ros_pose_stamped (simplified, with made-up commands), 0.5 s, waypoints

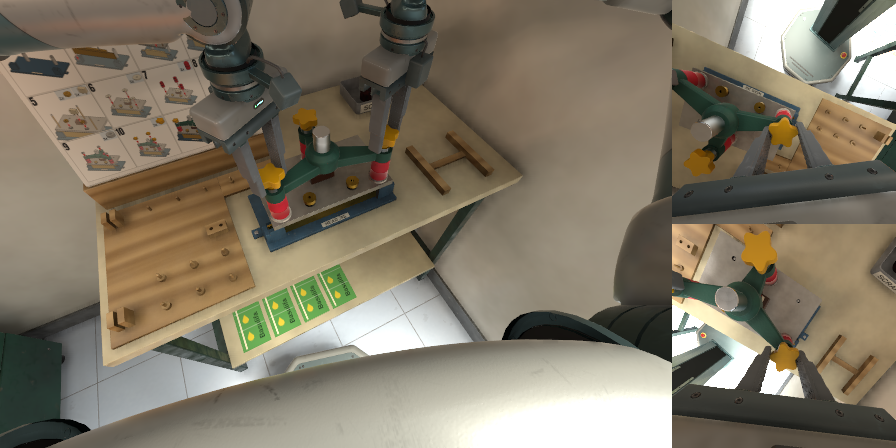R 515 -188 186, 0 0 -100, 62 -78 0, 47. L 457 35 185, 0 0 -100, -73 69 0, 47. Base. Camera 124 -14 549, 51 -10 -85, -20 -98 0
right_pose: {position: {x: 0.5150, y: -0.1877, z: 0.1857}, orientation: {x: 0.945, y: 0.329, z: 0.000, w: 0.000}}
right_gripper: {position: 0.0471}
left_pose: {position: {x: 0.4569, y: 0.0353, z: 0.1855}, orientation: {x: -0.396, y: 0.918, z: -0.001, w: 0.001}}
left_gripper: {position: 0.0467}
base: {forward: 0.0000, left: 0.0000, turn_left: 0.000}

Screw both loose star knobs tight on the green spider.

right_pose: {position: {x: 0.5163, y: -0.1878, z: 0.1855}, orientation: {x: 0.959, y: -0.284, z: -0.001, w: 0.000}}
right_gripper: {position: 0.0373}
left_pose: {position: {x: 0.4573, y: 0.0340, z: 0.1845}, orientation: {x: 0.216, y: 0.976, z: -0.001, w: 0.000}}
left_gripper: {position: 0.0369}
base: {forward: -0.0001, left: 0.0000, turn_left: 0.000}
